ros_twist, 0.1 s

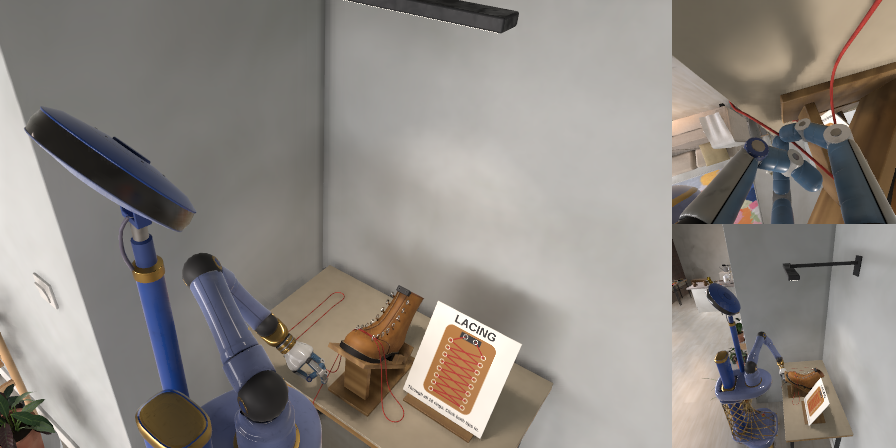R 368 68 850, 20 -75 -63, 71 -33 62, 11, tips 0 27 98, 6 0 135, -7 0 135. Base. Camera -470 -597 2174, 65 50 -57, 62 -78 2

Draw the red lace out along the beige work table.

twist: {linear: {x: 0.000, y: 0.000, z: 0.000}, angular: {x: 0.00, y: 0.00, z: 0.00}}
gripper: {position: 0.000}
thumb: {thumb_x: 0.000, thumb_y: 0.000, thumb_z: 0.000}
index: {index_x: 0.000, index_y: 0.000, index_z: 0.000}
middle: {middle_x: 0.000, middle_y: 0.000, middle_z: 0.000}
cmd_vel: {linear: {x: 0.000, y: 0.000}, angular: {z: 0.00}}
